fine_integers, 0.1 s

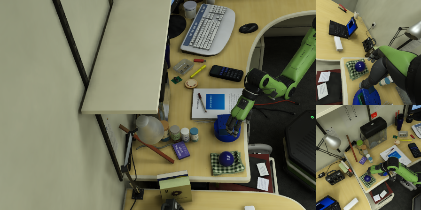R 686 -112 165, 9 0 -100, 99 12 9, 80, tips 15 -1 124, 21 94 126, 4 95 125, -12 95 122. Camera 1475 540 1452, -36 -57 -74, -77 63 -12
68619,-11152,16496,20459,23007,941,8028,1541,-82,12448,2114,9421,12555,374,9471,12496,-1218,9459,12181

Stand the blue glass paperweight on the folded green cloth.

65552,-11395,16808,20510,23072,818,8030,1535,-80,12446,2115,9421,12554,374,9472,12493,-1212,9456,12184
